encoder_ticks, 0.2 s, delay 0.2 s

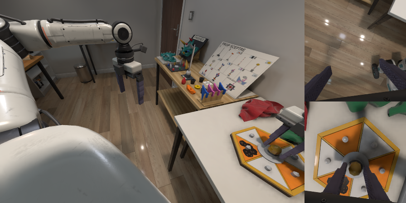R joints 97 17 -105 53 -77 84 -115, 606 -155 57, 0 0 -100, -49 -87 0, 45. L joints -16 109 22 109 109 -89 26, 377 420 152, 0 0 -100, 0 -100 0, 128. Torso joints 269. Base. Camera 133 57 468, 56 52 -64, 68 -74 0
3149,2237,857,2656,1169,3002,737,45,1862,3287,2302,3294,3285,1040,2340,128,269,0,0,2048

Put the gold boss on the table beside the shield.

3161,2232,824,2653,1199,2988,1277,45,1860,3285,2301,3295,3283,1042,2340,128,271,0,0,2048
